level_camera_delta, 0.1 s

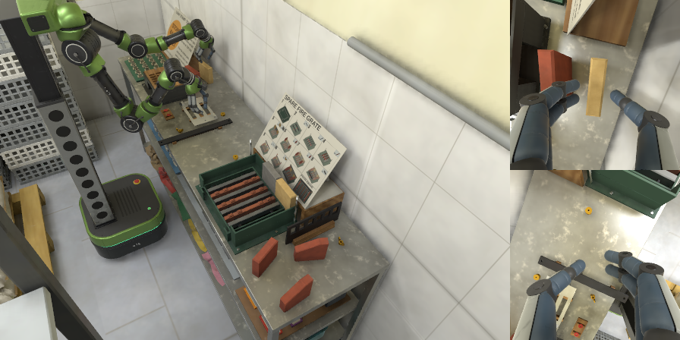R -237 1003 1393, 26 95 -15, -52 0 -86, 27, tips 0 -23 145, 12 22 146, -12 22 146. L -297 1103 2045, -20 97 15, 78 7 62, 44, tips 0 31 146, 12 -30 147, -12 -30 147. Base. Camera 1247, 1 71 70, 100 -1 0

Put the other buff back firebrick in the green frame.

R500500500t500500499i500500500m500500500 L500506500500500500501i500499500m500500500 B500500500
